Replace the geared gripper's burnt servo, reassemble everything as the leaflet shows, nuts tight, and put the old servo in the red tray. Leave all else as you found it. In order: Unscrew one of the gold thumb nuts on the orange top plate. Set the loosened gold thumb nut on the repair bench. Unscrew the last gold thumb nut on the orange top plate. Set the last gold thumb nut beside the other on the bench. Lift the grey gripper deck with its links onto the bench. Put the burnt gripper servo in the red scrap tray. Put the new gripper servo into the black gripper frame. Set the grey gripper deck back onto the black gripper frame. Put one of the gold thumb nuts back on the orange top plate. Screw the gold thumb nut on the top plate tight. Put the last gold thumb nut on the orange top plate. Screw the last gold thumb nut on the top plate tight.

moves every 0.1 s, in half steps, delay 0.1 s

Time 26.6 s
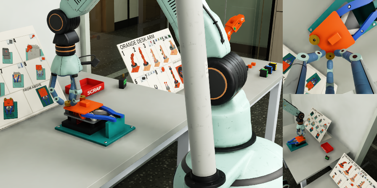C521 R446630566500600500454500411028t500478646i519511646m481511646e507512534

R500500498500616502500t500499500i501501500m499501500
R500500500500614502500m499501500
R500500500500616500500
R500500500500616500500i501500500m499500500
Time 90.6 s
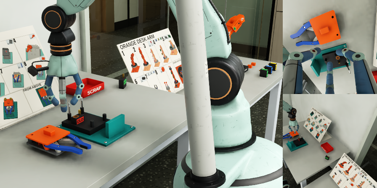C521 R448623546500600500495500600038t500467646i521512645m479512645e513506525

R510496530500534500500t500502501i506503502m494503502
R510494530500536500500
R512494532500536498500
R512496532500536498500
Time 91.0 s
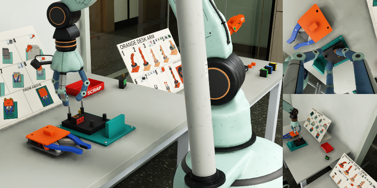C521 R450622553500600500522500598044t500470646i526515647m474515646e514506527

R510500530502534500500i501501500m499501500
R510504530502534500500
R510510528500536500500
R509518521500534500500
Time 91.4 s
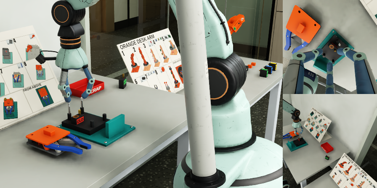C521 R452623560500600500547500588046t500469647i527515647m473515647e514507529

R504522513500522500500
R501522504500512500500
R500514500
hold
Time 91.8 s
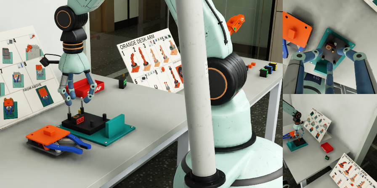C521 R453627561500600499557500582046t500469647i527515647m473515647e512508531

hold
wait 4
R500526500
R500550500
R498554500
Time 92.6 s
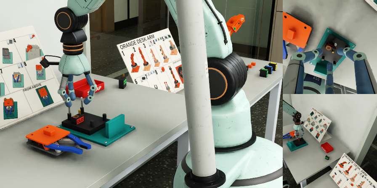C521 R453631561500600500557500582046t500469647i527515647m473515647e509510532

R500546500502498502500
R500538500
R500528500
R500516500
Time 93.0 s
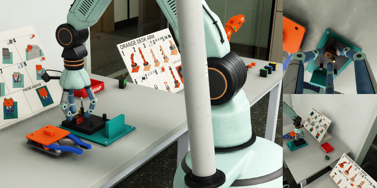C521 R453641561500600500557500582046t500469647i527515647m473515647e505513535

hold
hold
R500500500
Rt500505500i496498500m504498500
hold
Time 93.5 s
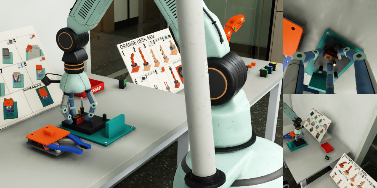C521 R453642561500600500557500582044t500470647i526515647m474515647e505514535

Rt500505500i496498500m504498500
Rt500505500i496497500m504498500
Rt500505500i496497500m504498500
Rt500505500i496497500m504498500
